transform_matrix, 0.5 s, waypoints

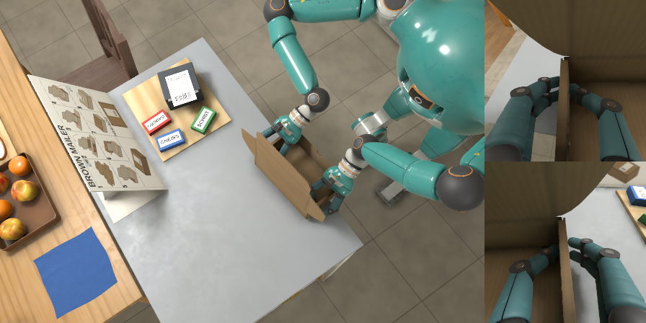R 617 -130 819, 84 3 -54, 7 -100 5, 10, tips 0 -15 146, 12 12 146, -12 13 146. L 588 96 820, 78 16 -60, 12 -99 -10, 4, tips 0 12 143, 12 -10 145, -12 -8 144. Base. Camera 846 295 2018, -13 -34 -93, -84 54 -8
right matrix: 0.533 0.072 0.843 0.617 0.083 -0.996 0.033 -0.130 0.842 0.053 -0.537 0.819; gripper: 0.010; thumb: 0.000 -0.015 0.146; index: 0.012 0.012 0.146; middle: -0.012 0.013 0.146
left matrix: 0.609 0.125 0.783 0.588 -0.004 -0.987 0.161 0.096 0.793 -0.101 -0.601 0.820; gripper: 0.004; thumb: 0.000 0.012 0.143; index: 0.012 -0.010 0.145; middle: -0.012 -0.008 0.144
base: 0.000 0.000 0.000

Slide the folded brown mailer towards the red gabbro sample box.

right matrix: 0.528 0.073 0.846 0.621 0.082 -0.996 0.034 -0.135 0.845 0.052 -0.532 0.818; gripper: 0.000; thumb: 0.000 -0.009 0.144; index: 0.012 0.012 0.147; middle: -0.012 0.012 0.147
left matrix: 0.613 0.125 0.780 0.590 -0.006 -0.987 0.163 0.097 0.790 -0.105 -0.604 0.817; gripper: 0.001; thumb: 0.000 -0.006 0.134; index: 0.012 0.002 0.139; middle: -0.012 0.002 0.139
base: 0.088 -0.049 0.006
